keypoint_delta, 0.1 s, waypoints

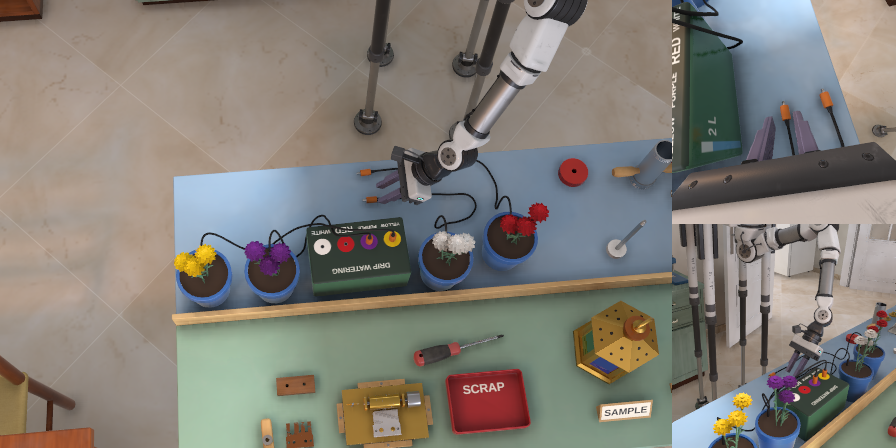R 125 1653 714, -63 77 -5, -9 0 100, 26. Camera 1702, 1 93 36, 100 -1 0

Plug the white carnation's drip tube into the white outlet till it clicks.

R500500500500500500499500500
